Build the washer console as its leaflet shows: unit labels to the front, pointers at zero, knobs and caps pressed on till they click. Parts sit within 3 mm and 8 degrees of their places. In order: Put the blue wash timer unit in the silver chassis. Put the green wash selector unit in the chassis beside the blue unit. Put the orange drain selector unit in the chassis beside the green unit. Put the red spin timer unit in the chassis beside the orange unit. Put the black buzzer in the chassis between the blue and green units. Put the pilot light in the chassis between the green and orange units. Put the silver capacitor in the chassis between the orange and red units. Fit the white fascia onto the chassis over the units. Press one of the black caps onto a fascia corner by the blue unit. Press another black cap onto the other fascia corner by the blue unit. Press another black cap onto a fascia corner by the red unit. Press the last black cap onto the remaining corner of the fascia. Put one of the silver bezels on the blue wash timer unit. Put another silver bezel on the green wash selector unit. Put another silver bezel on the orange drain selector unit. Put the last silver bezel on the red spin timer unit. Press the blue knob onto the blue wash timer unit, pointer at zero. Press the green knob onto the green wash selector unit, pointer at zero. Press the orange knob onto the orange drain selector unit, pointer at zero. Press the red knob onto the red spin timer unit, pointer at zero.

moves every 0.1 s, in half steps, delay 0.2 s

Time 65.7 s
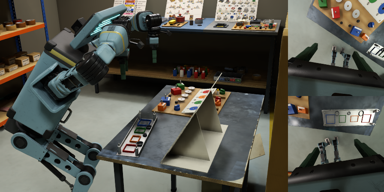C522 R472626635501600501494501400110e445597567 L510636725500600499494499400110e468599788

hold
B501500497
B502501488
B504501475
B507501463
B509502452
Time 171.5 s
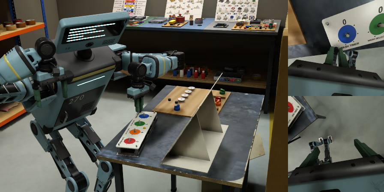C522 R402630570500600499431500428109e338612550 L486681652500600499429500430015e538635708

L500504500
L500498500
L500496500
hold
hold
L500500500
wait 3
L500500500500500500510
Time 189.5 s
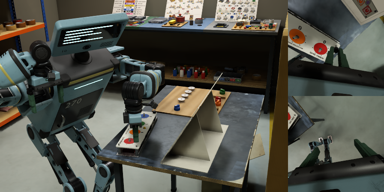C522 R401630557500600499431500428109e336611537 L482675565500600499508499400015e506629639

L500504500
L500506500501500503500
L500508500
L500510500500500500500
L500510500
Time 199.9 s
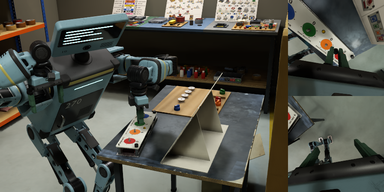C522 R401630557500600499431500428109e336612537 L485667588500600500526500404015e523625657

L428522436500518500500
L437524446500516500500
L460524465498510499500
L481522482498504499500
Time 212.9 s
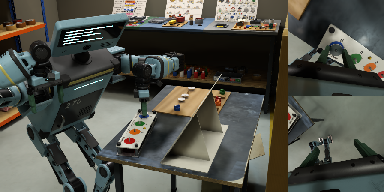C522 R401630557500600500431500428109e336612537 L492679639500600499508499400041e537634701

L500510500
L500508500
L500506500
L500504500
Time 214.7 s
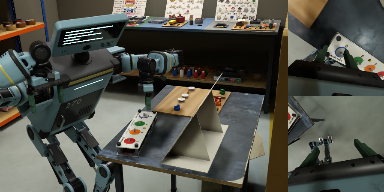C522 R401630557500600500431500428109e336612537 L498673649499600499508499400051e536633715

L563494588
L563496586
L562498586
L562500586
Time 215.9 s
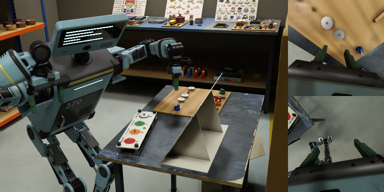C522 R401630557500600500431500428109e336612537 L538672705500600498508498400054e501631772

L562514586e480500512
L562516586e489500506
L558518584e497500501
L554520578
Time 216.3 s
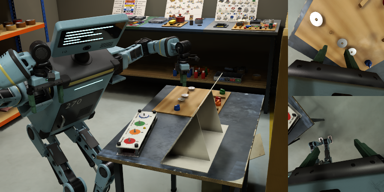C522 R401630557500600500431500428109e336612537 L552675724500600499508499400054e495631776

L545520562
L532516540
L517512522
L506506507
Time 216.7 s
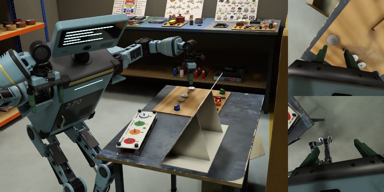C522 R401630557500600500431500428109e336612537 L563679741500600498508498400054e494631776

L502502501
hold
hold
L500518500
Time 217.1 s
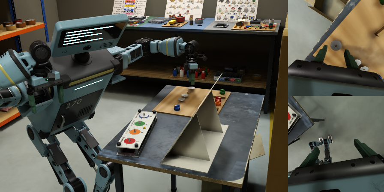C522 R401630557500600500431500428109e336612537 L565680744500600499508499400054e495631776

L500536500
L500540500
L500532500
L501518498
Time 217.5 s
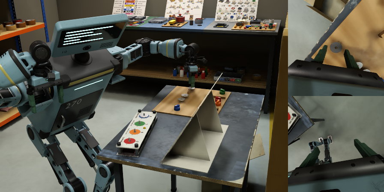C522 R401630557500600500431500428109e336612537 L565685744500600499508499400054e495630776

hold
L500500500
L500500500500500500460e497506501
L500500500500500500460e500506500
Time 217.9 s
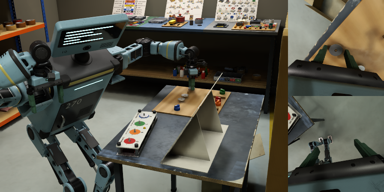C522 R401630557500600500431500428109e336612537 L566689744500600499508499400054e495630776

L500500500500500500460e500502500
L500500500500500500490e500500500
L500498500500500500490e500500500
L500490500500500500490e500500500
L499482497e500498500
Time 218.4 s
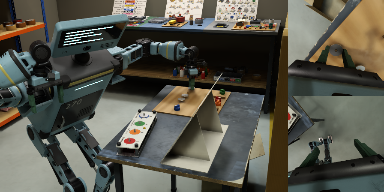C522 R401630557500600499431500428109e337612537 L565689744500600499508499400041e495631776

L494480489e497498501
L484480475e494502504
L467482447e494502504
L451486421
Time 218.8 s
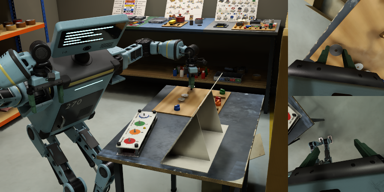C522 R401630557500600499431500428109e337612537 L565686743500600499508499400041e495631776

L441490407
L440488404e514506492
L439490406
L441490407
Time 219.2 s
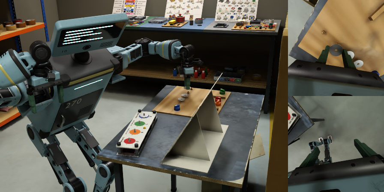C522 R401630557500600500431500428109e336612537 L555682728501600499508499400041e495631776

L439492406
L439492406
L439492406
L440492404
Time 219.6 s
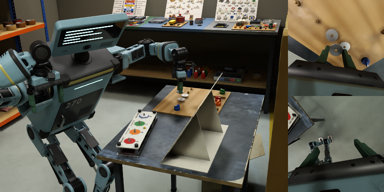C522 R401630557500600499431500428109e336612537 L542680707501600499508499400041e500631772

L441494407
L441494407
L441492407
L439492406
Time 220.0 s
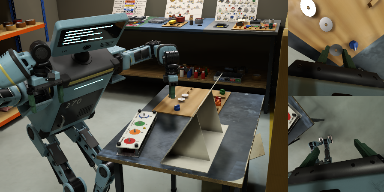C522 R401630557500600499431500428109e336612537 L529679687500600499508499400041e513632762

L439494406e563500396
L441494407
L441492407
L439494406
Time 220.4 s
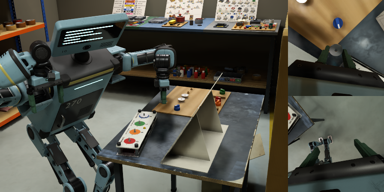C522 R401630557500600499431499428109e336612537 L516677667500600499508499400041e527633742

L439494406e528494371
L439494406e516488373
L439494406
L443496408
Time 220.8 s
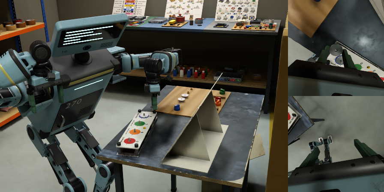C522 R401630557500600499431499428109e336612537 L503676646500600500508500400041e536632715

L447498414
L452500424
L466504449
L482508474
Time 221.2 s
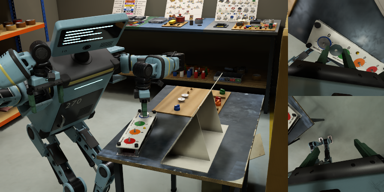C522 R401630557500600499431500428109e336612537 L491675626499600500508500400041e536631688

L493508491
hold
hold
hold
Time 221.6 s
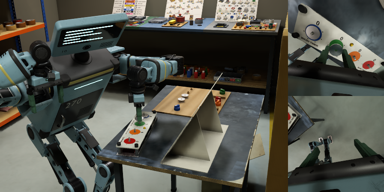C522 R401630557500600499431500428109e336612537 L486676619499600499508499400041e534632679

L502500501
L502504501e501494503
L503506499
L501508498
L500510500
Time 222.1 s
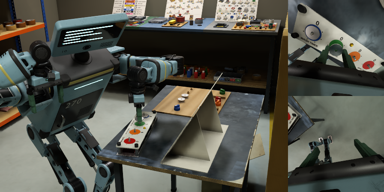C522 R401630557500600500431500428109e336612537 L486676619499600499508499400041e534632679

L499512502
L500512500
L500512500
L500510500
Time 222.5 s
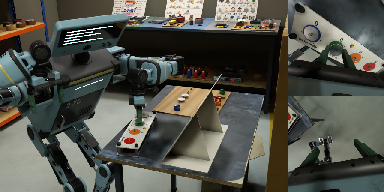C522 R401630557500600499431500428109e336612537 L486679619499600499508499400041e534632680

L500510500
L500510500
L500508500
hold
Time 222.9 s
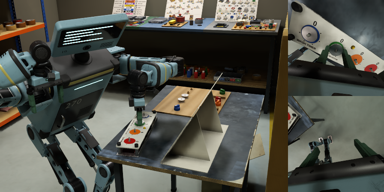C522 R401630557500600499431500428109e336612537 L486681619499600499508499400041e534634680

hold
hold
L500500500500500500510
hold
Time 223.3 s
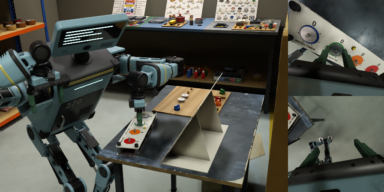C522 R401630557500600500431500428109e336612537 L486682619499600499508499400041e534634680

hold
hold
L501492503
L504474506
L516460525500498500500
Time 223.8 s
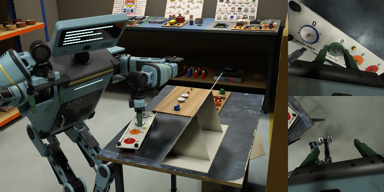C522 R401630557500600500431500428109e336612537 L486682619499600499508499400051e534634680

L535458554500496500500
L552464576500496500503
L559476587500496500500
L559486587502496501500e505496615
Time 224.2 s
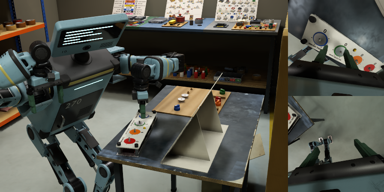C522 R401630557500600500431500428109e336612537 L491674627499600499510499400051e536631687

L559492587502496501500e496496618
L560498589501496498500e485500618
L562500590501496498500e476502624
L560502589502496501500
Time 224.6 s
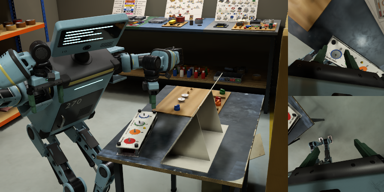C522 R401630557500600500431500428109e336612537 L504671646499600499513499401054e537630712

L561504587502494501500
L561508587
L561508587501496498500
L560510589501494498500
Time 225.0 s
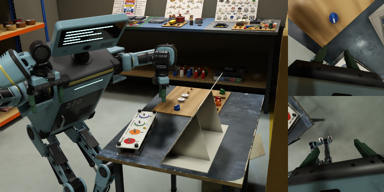C522 R401630557500600500431500428109e336612537 L517672665500600499516499401054e530631738

L560510589
L561510587500496500500
L561512587500494500500
L559514587
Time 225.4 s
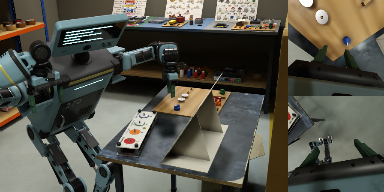C522 R401630557500600500431500428109e336612537 L531674685500600499519499402054e517632758

L558516589503496499500e455502540
L558516584503496499500e463508531
L554516578500496500500
L542516563500496500500
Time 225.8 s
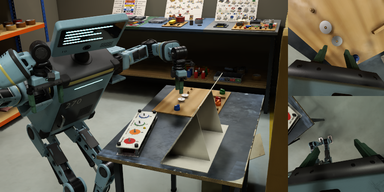C522 R401630557500600500431500428109e336612537 L544677704500600499523499403054e505631769

L527514540
L514508520
hold
hold
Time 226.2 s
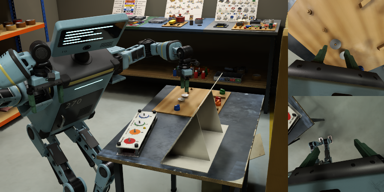C522 R401630557500600500431500428109e336612537 L551680715500600499525499403054e500632773

hold
L500520500
L500538500
L500540500
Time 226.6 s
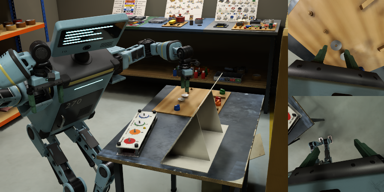C522 R401630557500600500431500428109e336612537 L552681716500600499525499403054e500631773

L500532500
L500518500
L500506500
hold
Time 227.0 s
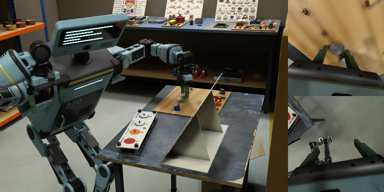C522 R401630557500600500431500428109e336612537 L552688716500600499525499403054e499631773

L500500500501498498460
L500500500501498498460
L500500500500500500460
L500500500500500500490
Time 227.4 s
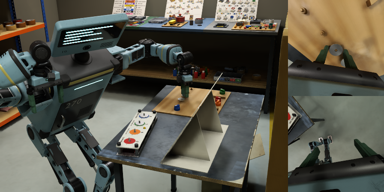C522 R401630557500600500431500428109e336612537 L552689716501600499525499403041e499631773

L500498500500500500490
L500490500500500500490
L499482497
L495478492
